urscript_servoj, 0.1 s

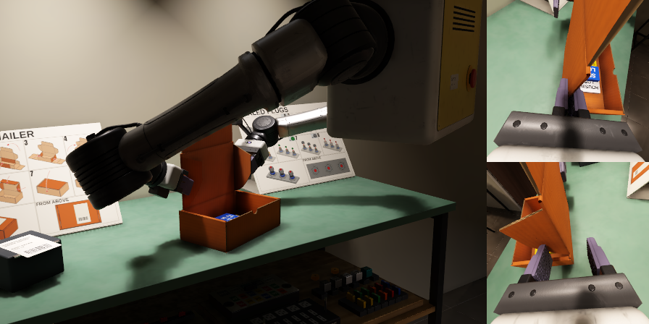R joints 51 50 -71 89 126 -51 -81, 518 -177 134, 0 87 -50, 100 0 0, 60. L joints 55 35 -76 89 116 -44 -68, 518 35 136, -5 -86 -50, -100 6 0, 5. Torso joints 402. Base. Camera -285 900 442, 57 -79 -21, -81 -58 -2
servoj([0.8855, 0.8643, -1.2347, 1.5608, 2.1994, -0.8941, -1.4081]) # right
rq_move(92) # right
servoj([0.9620, 0.6076, -1.3338, 1.5545, 2.0200, -0.7719, -1.1878]) # left
rq_move(240) # left
set_torso([0.402])
set_base([0.000, 0.000, 0.0000])

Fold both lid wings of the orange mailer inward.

servoj([0.9039, 0.8168, -1.2460, 1.5508, 2.1726, -0.8987, -1.3779]) # right
rq_move(201) # right
servoj([0.9629, 0.6051, -1.3353, 1.5553, 2.0180, -0.7693, -1.1851]) # left
rq_move(253) # left
